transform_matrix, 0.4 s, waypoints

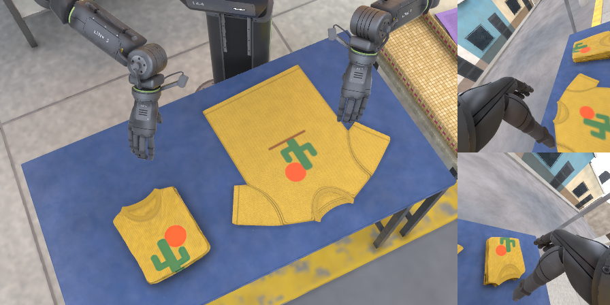R 564 -66 1151, 0 0 -100, 100 0 0, 81, tips 13 -10 103, 18 89 104, 3 90 105, -11 90 102, -24 88 86. L 387 365 1161, -2 -3 -100, -100 2 2, 81, tips 13 10 103, 18 -89 104, 3 -90 105, -11 -90 102, -24 -88 86. Base. Camera 1095 270 2268, -42 -12 -90, -20 98 -4
right matrix: 0.000 1.000 -0.002 0.564 1.000 0.000 -0.002 -0.066 -0.002 -0.002 -1.000 1.151; gripper: 0.081; thumb: 0.013 -0.010 0.103; index: 0.018 0.089 0.104; middle: 0.003 0.090 0.105; ring: -0.011 0.090 0.102; little: -0.024 0.088 0.086
left matrix: -0.020 -1.000 -0.019 0.387 -0.999 0.021 -0.028 0.365 0.028 0.018 -0.999 1.161; gripper: 0.081; thumb: 0.013 0.010 0.103; index: 0.018 -0.089 0.104; middle: 0.003 -0.090 0.105; ring: -0.011 -0.090 0.102; little: -0.024 -0.088 0.086
base: 0.000 0.000 0.000

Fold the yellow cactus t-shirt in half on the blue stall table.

right matrix: 0.000 1.000 -0.001 0.564 1.000 0.000 -0.001 -0.066 -0.001 -0.001 -1.000 1.151
left matrix: -0.213 -0.974 -0.077 0.425 -0.939 0.226 -0.258 0.372 0.269 0.017 -0.963 1.072
